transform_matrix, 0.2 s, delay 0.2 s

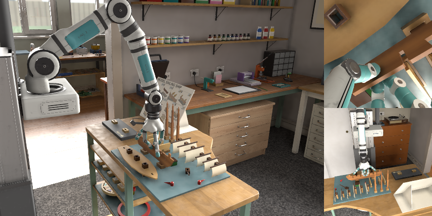R 512 -30 79, 0 0 -100, 100 9 0, 2, tips 0 -9 145, 106 -34 134, 6 7 146, -6 7 147, -105 -34 136. Base. Camera -27 -1207 703, 42 85 -31, 90 -44 2
matrix: -0.088 0.996 0.000 0.512 0.996 0.088 -0.001 -0.030 -0.001 0.000 -1.000 0.079; gripper: 0.002; thumb: 0.000 -0.009 0.145; index: 0.106 -0.034 0.134; middle: 0.006 0.007 0.146; ring: -0.006 0.007 0.147; little: -0.105 -0.034 0.136
base: 0.000 0.000 0.000

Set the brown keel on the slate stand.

matrix: -0.088 0.996 -0.001 0.511 0.996 0.088 -0.001 -0.001 -0.001 -0.001 -1.000 0.136; gripper: 0.013; thumb: 0.000 0.015 0.129; index: 0.097 -0.031 0.141; middle: -0.008 -0.011 0.130; ring: 0.008 -0.012 0.130; little: -0.096 -0.031 0.142
